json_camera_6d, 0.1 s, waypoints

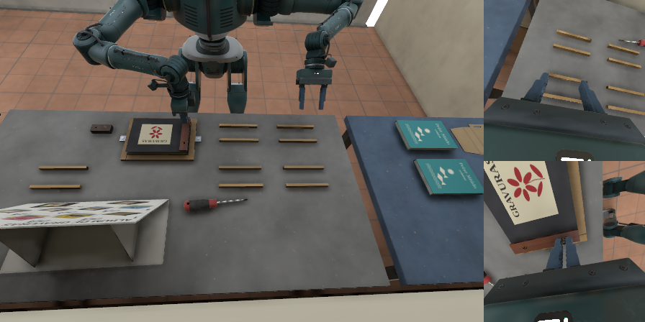R -206 -153 840, -7 52 85, -4 -86 51, 8. L 246 -194 822, -1 97 25, -100 1 -8, 60. Base. Camera 1583, 7 -52 -85
{"right": {"position": [-0.206, -0.153, 0.840], "rotation": [-0.997, -0.004, -0.081, -0.038, -0.857, 0.514], "gripper": 0.008}, "left": {"position": [0.246, -0.194, 0.822], "rotation": [0.080, 0.247, -0.966, -0.997, 0.011, -0.080], "gripper": 0.060}, "base": [0.000, 0.000, 0.000]}

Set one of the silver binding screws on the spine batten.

{"right": {"position": [-0.205, -0.153, 0.843], "rotation": [-0.996, -0.005, -0.084, -0.039, -0.859, 0.511], "gripper": 0.000}, "left": {"position": [0.247, -0.195, 0.821], "rotation": [0.072, 0.236, -0.969, -0.997, 0.005, -0.073], "gripper": 0.060}, "base": [0.000, 0.001, 0.000]}
